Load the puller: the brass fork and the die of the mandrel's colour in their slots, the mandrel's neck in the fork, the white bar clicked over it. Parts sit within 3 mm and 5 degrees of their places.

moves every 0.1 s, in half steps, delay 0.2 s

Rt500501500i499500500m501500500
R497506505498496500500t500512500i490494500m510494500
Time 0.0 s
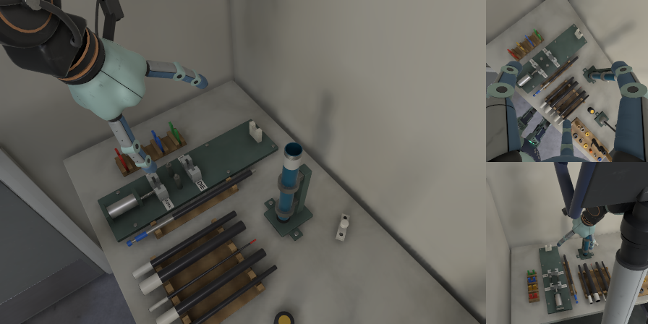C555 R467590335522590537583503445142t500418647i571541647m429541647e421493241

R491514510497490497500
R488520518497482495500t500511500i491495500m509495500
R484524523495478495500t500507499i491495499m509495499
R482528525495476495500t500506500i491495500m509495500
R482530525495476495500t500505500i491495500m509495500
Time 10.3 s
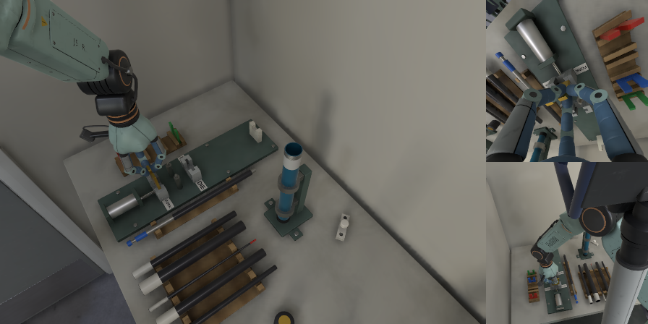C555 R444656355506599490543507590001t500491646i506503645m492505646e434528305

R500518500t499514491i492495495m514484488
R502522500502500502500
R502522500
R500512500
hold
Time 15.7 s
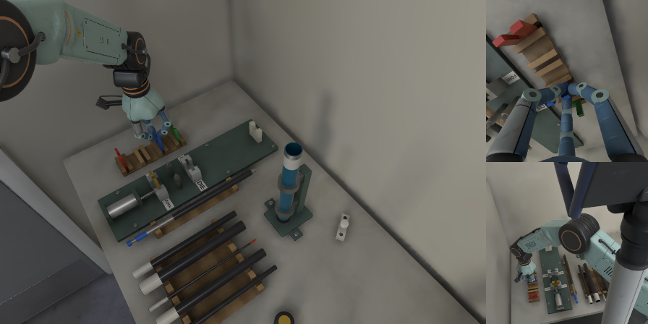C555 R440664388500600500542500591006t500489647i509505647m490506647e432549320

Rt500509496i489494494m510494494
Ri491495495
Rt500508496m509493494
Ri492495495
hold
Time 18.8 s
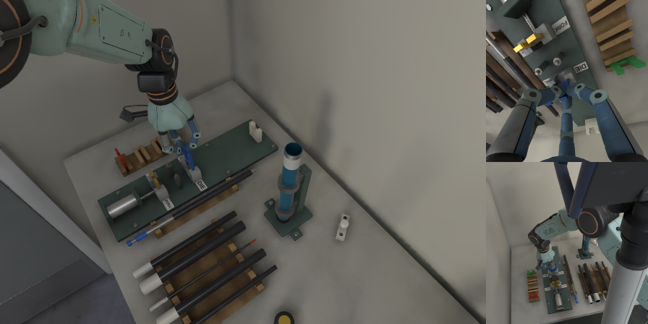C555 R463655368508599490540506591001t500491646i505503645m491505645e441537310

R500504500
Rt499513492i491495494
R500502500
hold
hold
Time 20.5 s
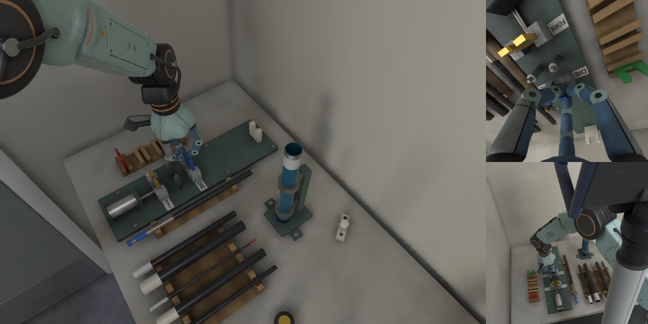C555 R463661368508599492539504592001t500491646i505503645m491504645e442540311

Rt500498500i502501500m498501500
Rt500496500i504502500m496502500
Rt500496500i504502500
hold
Rt500498500i504503500
Rt500498500i504503501m499501501
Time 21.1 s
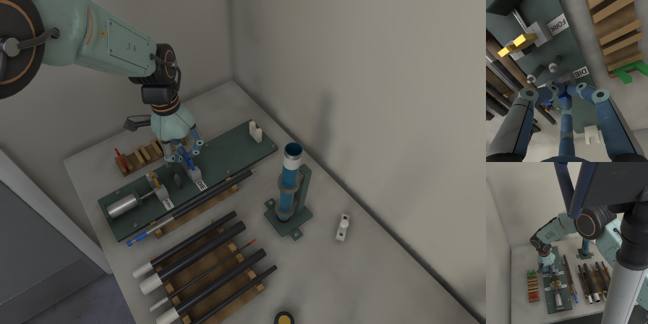C555 R463661368508599492539504592010t500486646i509505645m487506646e442540311

Ri504502501
Rm499501501
Ri502501501
Rm500501500
hold
R500488500500502500500t500487500i511506500m489507500
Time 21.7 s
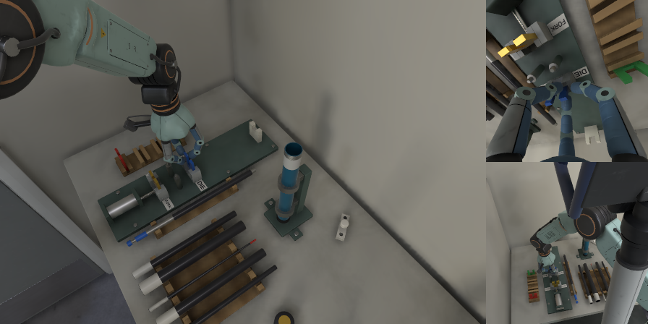C555 R463661368508599492539504592017t500484646i514508646m486508647e442540311

R500466498t500483501i515508500m486508500
R504456491502510500500
R508460481504524501500t500493500
R512474474504534501500i503502500
R513490472504536501500
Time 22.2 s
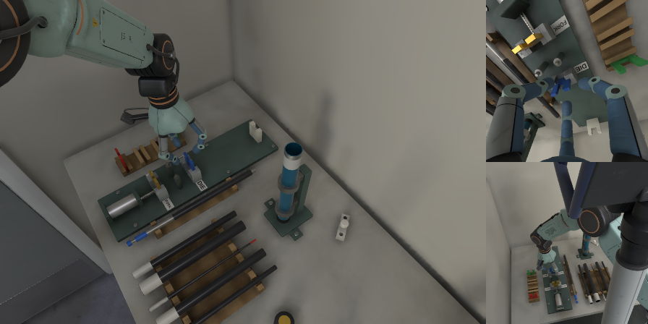C555 R463653366507600493547503588048t500467647i528516647m473516647e442534307

R513498472504538501500
R513502470504538501500
R513502470504538501500
R513502470504540501500
R513502472504538501500
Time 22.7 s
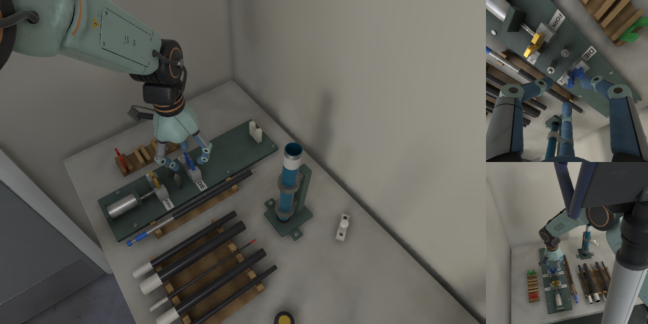C555 R467652359504600495575500566050t500467646i528516647m472516647e445529302

R513500472504538501500
R513502470504538501500
R513502468504538501500
R513502470504538501500
R513504472503538503500
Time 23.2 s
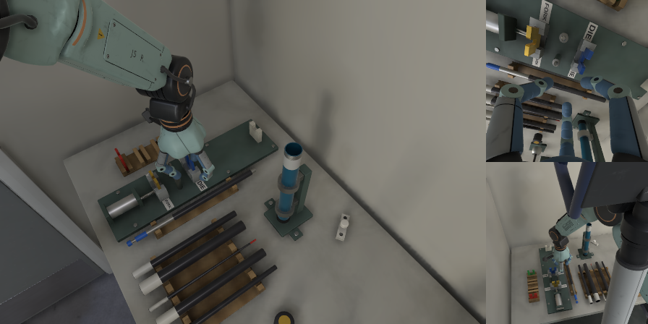C555 R470652351502600498594499535050t500467646i529516647m472516647e447526297

R510516476502532502500
R508530481502524500500
R505538489502516500500
R501538494
R500526498
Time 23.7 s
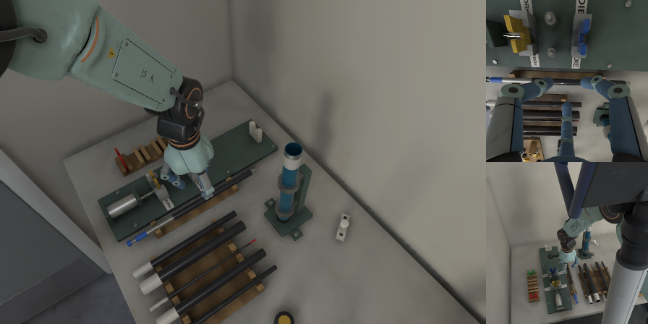C555 R473658345500600500600500509050t500467646i529516647m472516647e451527296

R500512500
hold
hold
R500512500
R498526500
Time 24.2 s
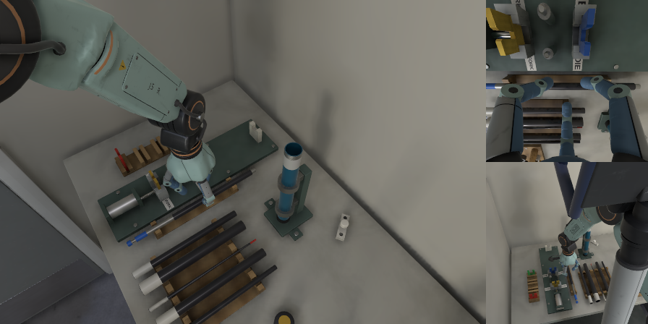C555 R473662345500600500600500509050t500467646i529516647m472516647e452529298

R500530500
R500528500
R500524500
R500520500
R500512500
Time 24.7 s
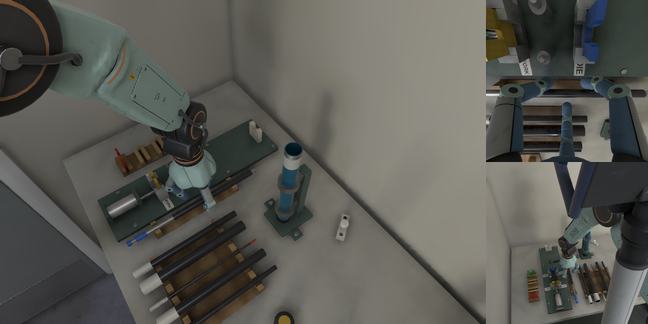C555 R473669345500600500600500509050t500467646i529516647m472516647e453534301

hold
hold
Rt500505500i496498500m504498500
hold
Ri496498500m504498500
Rt500504500i496497500m504497500
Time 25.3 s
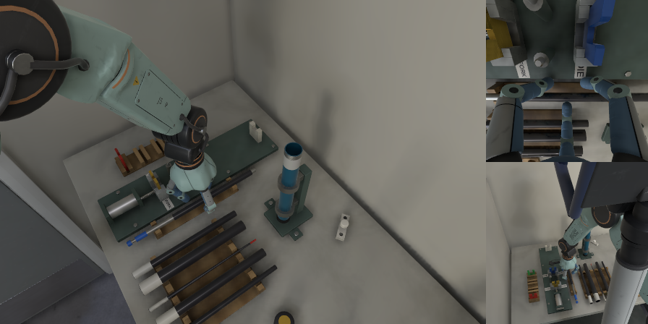C555 R473670345500600500600500509044t500471646i526515647m474515647e454535301

Rt500504500i496497500m504497500
Rt500504500i496497500m504497500
Rt500504500i496498500m505498500
Rt500504500i496498500m501500500
Rt500504500i495498500
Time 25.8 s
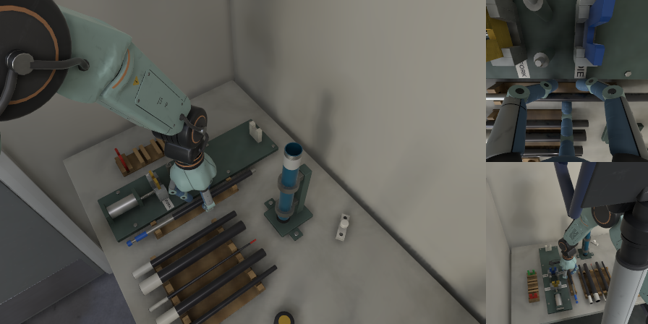C555 R473670345500600500600500509032t500476646i521512647m479512647e454535301

Rt500504500i496498500
Rt500504500i496497500
Rt500504500i496497500
Rt500504500i496497500
Rt500504500i495498500
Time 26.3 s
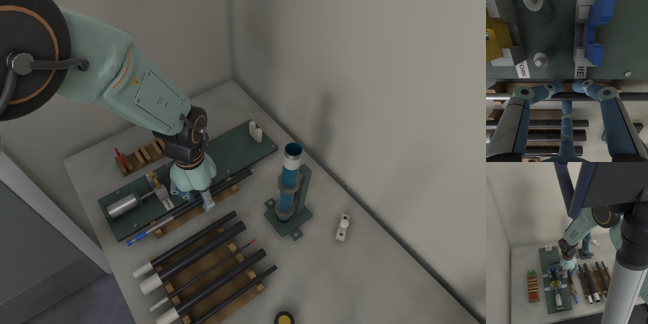C555 R473670345500600500600500509024t500482646i515508647m479512647e454535301

Rt500504500i495498500
Rt500504500i495498500
Rt500504500i495497500
Rt500504501i495497500
Rt500505500i500500499
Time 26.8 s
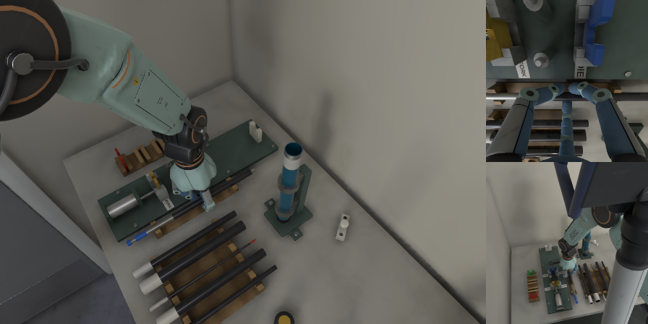C555 R473670345500600500600500509016t500488646i509505647m479512647e454535301

Rt500505500
Rt500502499i497499499m502499499
Rt500505497i490494496m509495497
Rt500507495i487492494m512493495
Rt500508495i488493492m512493494
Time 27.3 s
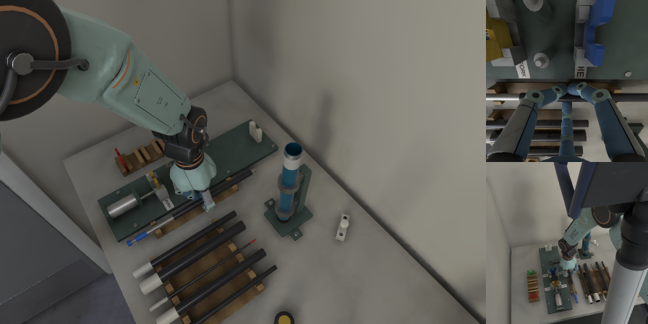C555 R473670345500600500600500509011t500492647i507504647m479512647e454535301

Rt500510494i486493491m514492493
Rt500511494i485492490m516491492
hold
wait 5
R500488500
R500476500
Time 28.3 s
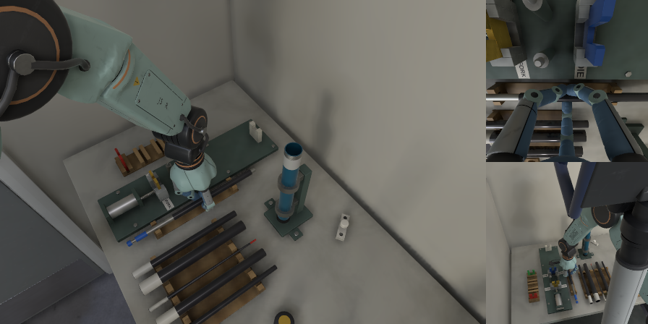C555 R473670345500600500600500509008t500493646i505503646m480511646e454535301

R500466500
R500458500t500512493i484491489m516491492
R500444502t500513492i482490487m518489490
R502436511t500515491i480489485m520488489
R510446537i479489485m521488488
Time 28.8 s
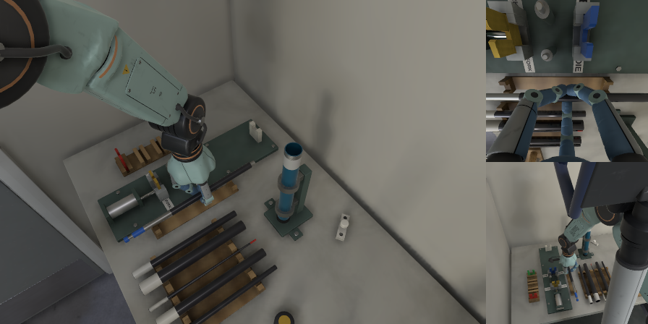C555 R473661345500600500600500509008t500493646i505502646m480511646e451528297

R516466563t500515491
R519484578
R520494583
R520498581
R521498579
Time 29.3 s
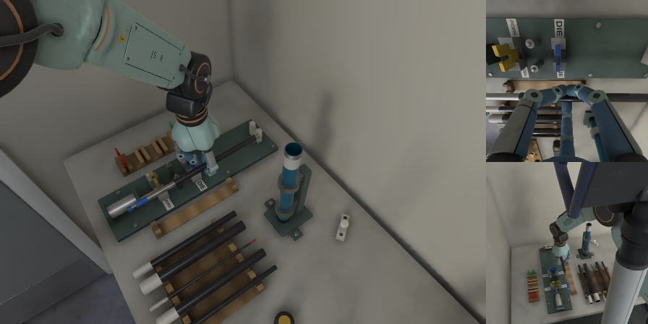C555 R477653361500600500600500509007t500493646i505502646m481511646e450532302

R517498570
R512500554
R509504533
R505508515
R503506505
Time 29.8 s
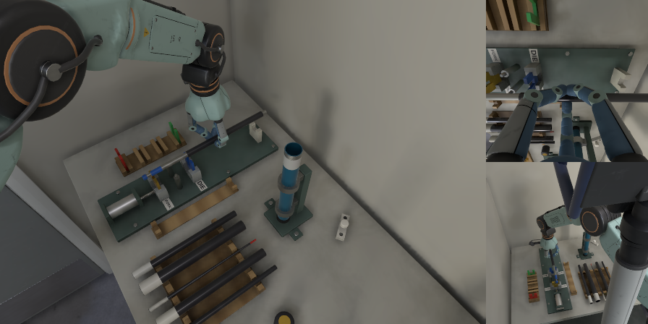C555 R480653378500600500600500509007t500493646i505502646m481511646e451545310

hold
R500498500
hold
hold
R500502498498500502500
R502506498497502503500
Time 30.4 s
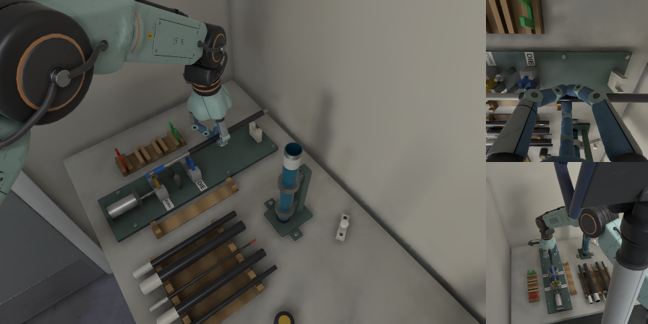C555 R481654378500600500600500509007t500493646i505502646m481511646e451546310

R502508500498502502500
R502506500
R500508500
R500508498
R500508498
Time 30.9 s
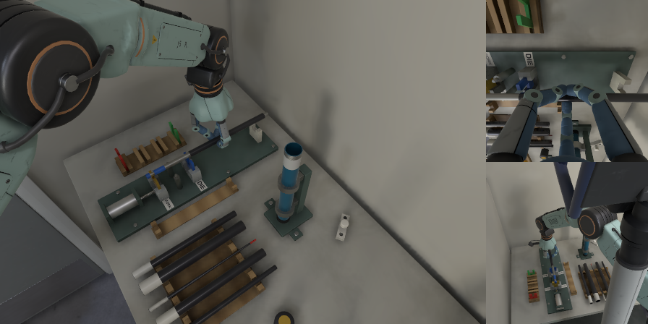C555 R481657378499600499600501508007t500493646i505502646m481511646e452549311

R500506500
R500508500
R500508500
hold
R500500500
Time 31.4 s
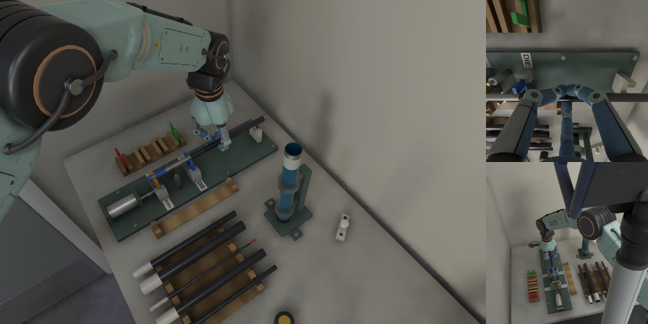C555 R481659378499600499600501508007t500493646i505502646m481511646e452550312

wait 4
R500500500
hold
hold
hold
R500506498
R500514498
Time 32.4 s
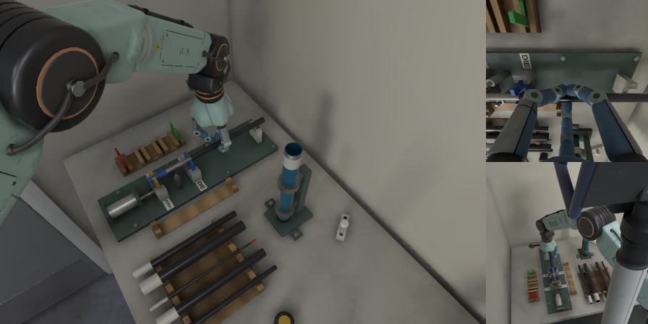C555 R481660378499600499600501508007t500493646i505502646m481511646e452550312

R500518500
R502516500
hold
R500502500
hold
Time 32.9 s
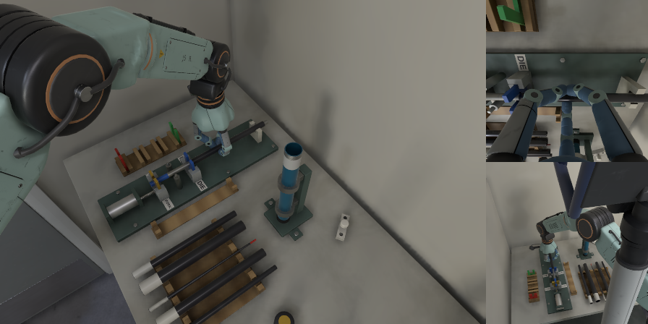C555 R481664378499600499600501508007t500493646i505502646m481511646e453553313

hold
R500500500i480489485
Rt500506495i489494491m514492492
Rt500489500i507505499m502499498
Rt500478501i520512501m494504501
Rt500477502i522515502m492505501
Rt500483501i521514501m491506501
Rt500494500i509506500m495503500
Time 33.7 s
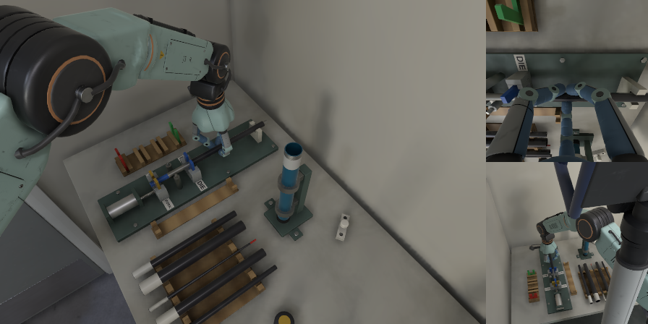C555 R481664378499600499600501508026t500479646i515508645m479512646e453553313

Ri502501500m499501500
hold
hold
R500478498t500502500i499499500m502499500
R501454494500498500500t500507498i492495497m509495497
R505440479501488496500t500502499i497498499m503498499
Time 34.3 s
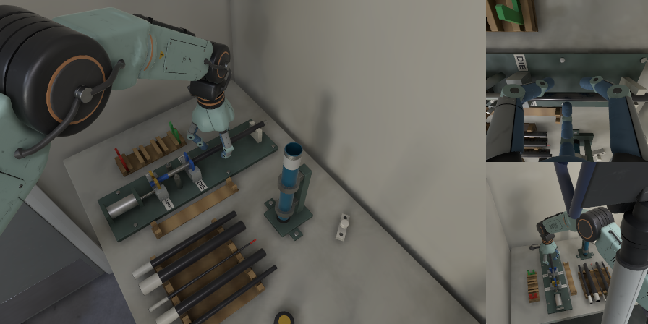C555 R481664378499600498600501508047t500469646i527516646m473516646e453552312

R509438459502476490500t500508497i489494496m510494496
R515450444505470487500t500501500i499500500m501499500
R516468438505466487500t500507498i492495497m508495497
R517476436503464486500t500496502i505503503m495503503
R517478434503464486500t500496502
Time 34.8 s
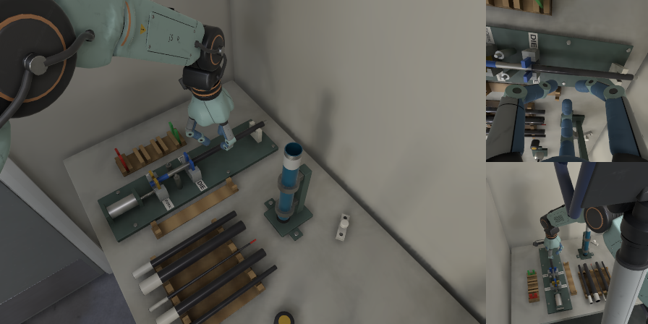C555 R484649369507600502596493526030t500476644i519511644m481511644e451534302

R517480434503466486500m493504503
R517480434504466484500
R517480434504464484500
R517480436503466486500
R517478434503464486500
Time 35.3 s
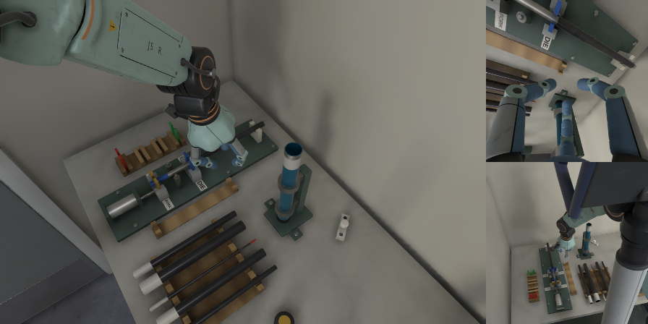C555 R489644351518598511581479555039t500472646i524514647m476514646e450519289

R517478434504464484500
R519480435504466484500
R523480437501466486500
R530480439499464487500
R536482441495464487500
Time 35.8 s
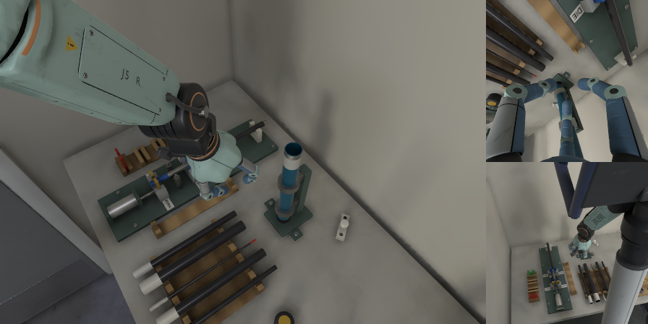C555 R494638336525594521557468575040t500472646i524514647m476514646e448511277

R543484446491466486500
R548484453489466487500
R553488459487466487500
R555494465487466487500
R559504475486464489500
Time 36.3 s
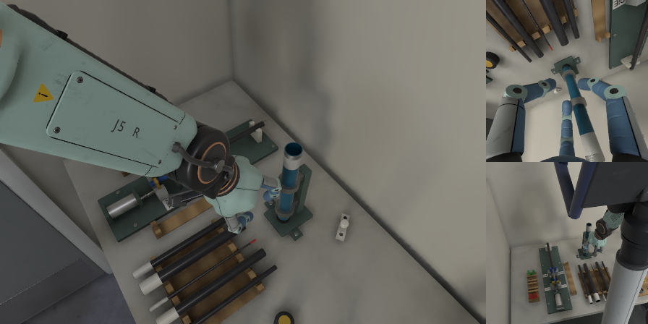C555 R506633320529592526522468592040t500472646i524514647m476514646e450507266

R563514486488464489500
R564526496492462490500
R565534505494462492500
R565538511494460492500
R565538513496462491500
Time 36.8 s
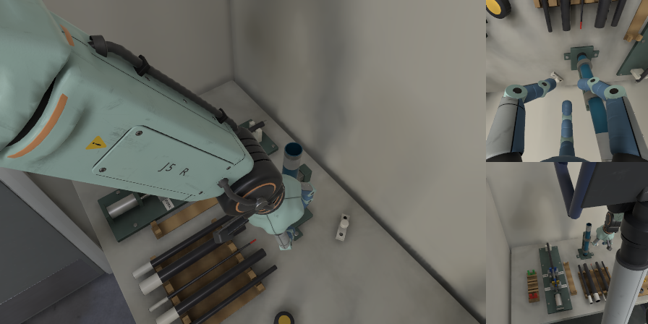C555 R522637316529592527487476596040t500472646i524514647m476514646e460513267

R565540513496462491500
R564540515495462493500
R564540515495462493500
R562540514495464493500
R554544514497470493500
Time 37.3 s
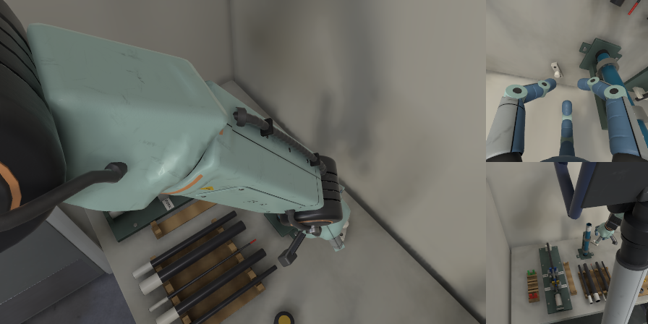C555 R540648320524592532453482586040t500472646i524514647m476514646e474528271

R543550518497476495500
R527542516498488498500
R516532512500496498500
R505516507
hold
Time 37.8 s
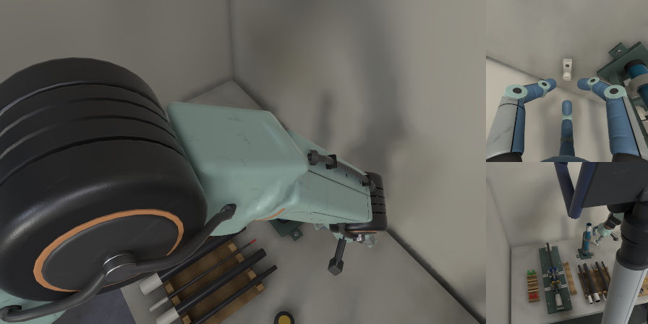C555 R551659324520592535435486575040t500472646i524514647m476514646e483542274

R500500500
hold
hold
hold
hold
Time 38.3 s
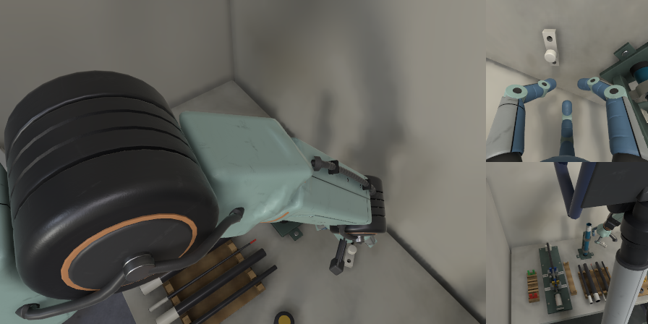C555 R552661325521591535435486575040t500472646i524514647m476514646e483542274

R498498491493500496500
R498496481485502494500
R496494472478504491500
R494496464472506487500
R495496460469506485500
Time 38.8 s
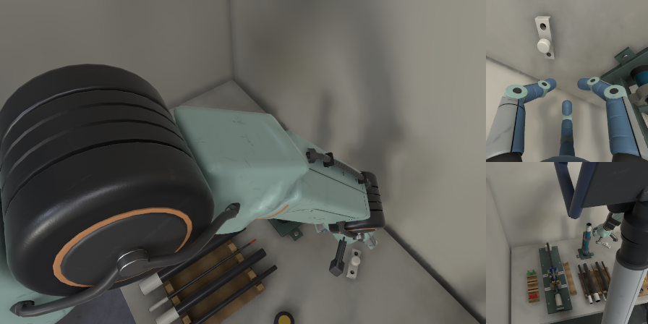C555 R551660322524593528436493576040t500472646i524514647m476514646e482540275

R495500458464506486500
R496502462468504487500
R499504467472504487500
R499504477479504491500
R499504485487504493500
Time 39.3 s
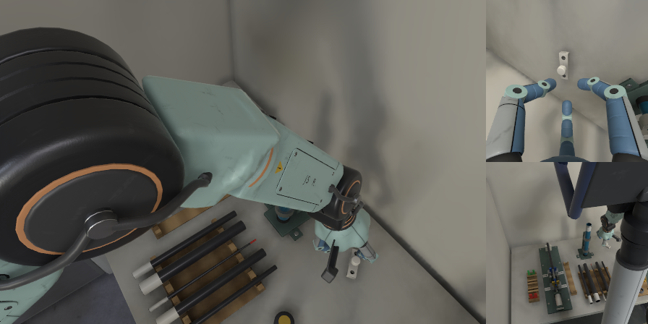C555 R551660310537593501440523576040t500472646i524514647m476514646e478538278

R499502494495502497500
hold
hold
R508516502
R514530503500502500500t500504500i497498500m503498500
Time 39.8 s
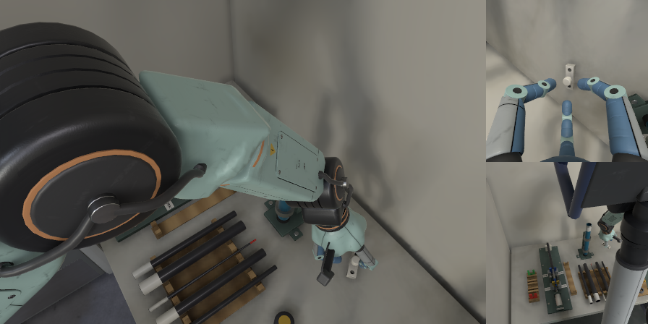C555 R551660308540591493442531575040t500472646i524514647m476514646e478538279

R516534502t500504499i494497498m505497498
R515530499t500503500i497498500m503498500
R513528499t500505499i493496498m507496498
R511524498t500499501i501500501m499501501
R506514499t500506498i493496497m507496497
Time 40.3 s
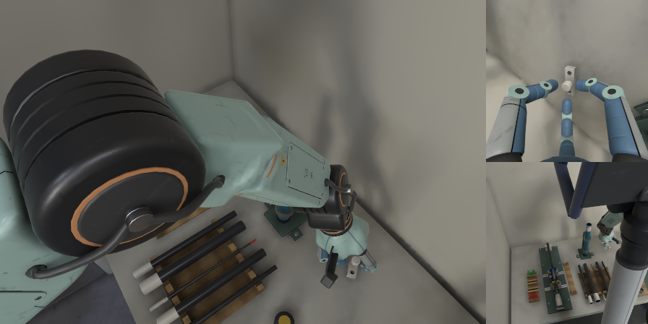C555 R554668308540591492443531576032t500476646i520512646m479512646e481546281

R502504498t500498501i503502501m498501501
Rm498501501
Rt500502501i499499502m500500502
Ri497498501m502499501
Rt500505500m504498500
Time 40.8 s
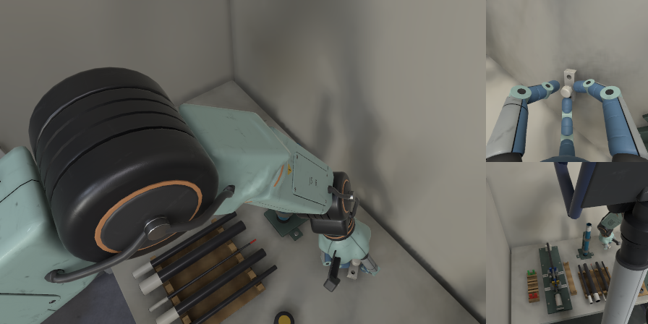C555 R555670308540591493443531576030t500477647i519511646m481511646e482547281

Rt500505500i495497500m504497500
Rt500505500i495497500m504497500
Rt500505500i495497500m504498500
Rt500501500i498499499m501500500
Rt500506497i491495495m508495496
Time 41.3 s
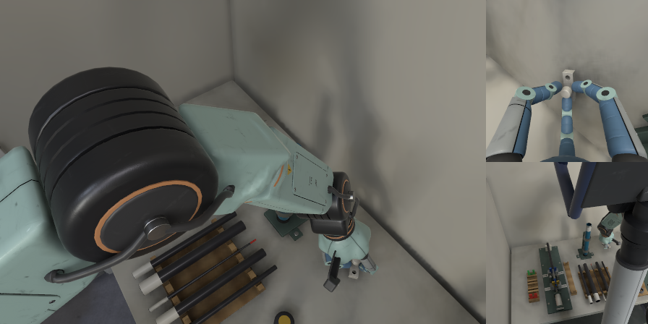C555 R555670308540591493443531576018t500484647i514508647m485508647e482547281

Rt500512494i484491490m515491491
Rt500516491i479488486m520488486
Ri481489487m519488488
hold
Rm517488489
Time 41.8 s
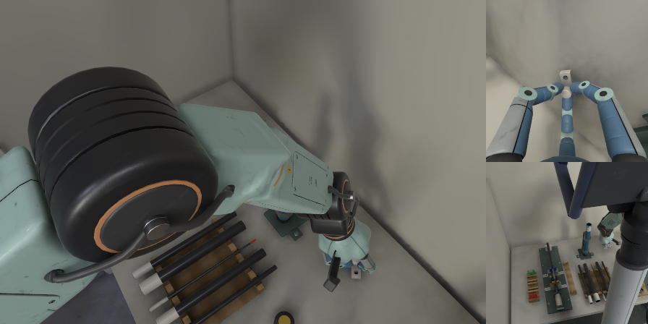C555 R555670308540591493443531576012t500486646i512507646m488508645e482547281

hold
hold
R498480500
R494456501500498500500
R473440500500494502500
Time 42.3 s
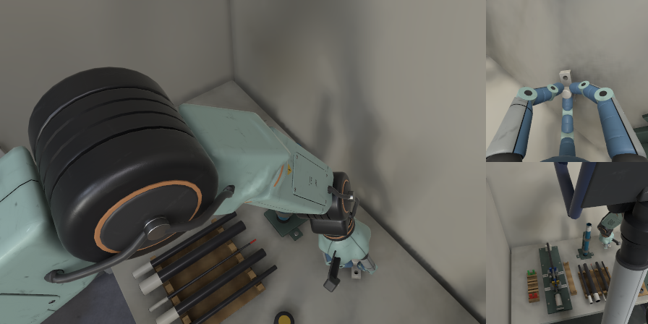C555 R555669308540591492443531576012t500486646i512506646m488508646e482546281

R445436498499488504500i482491489m517487489
R421444496497482505500
R405458495497478505500
R397468495497476505500
R395468494498476508500
